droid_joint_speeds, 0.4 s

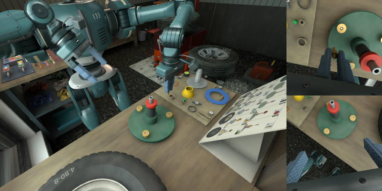R joints 101 45 -76 140 -92 74 -132, 327 -50 291, 33 42 -84, 78 -63 -1, 110. L joints 103 42 -105 103 -82 81 -115, 457 177 168, 0 0 -100, 10 -99 0, 13. Torso joints 435. Base. Camera 767 -158 526, -63 41 -66, 59 80 -6

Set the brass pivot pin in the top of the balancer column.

[-0.01, 0.00, -0.01, 0.00, -0.01, 0.00, 0.00, 0.00, 0.15, -0.48, 0.15, -0.18, 0.23, 0.13, 0.29, 0.91, 0.003, 0.000, 0.000, 0.000]
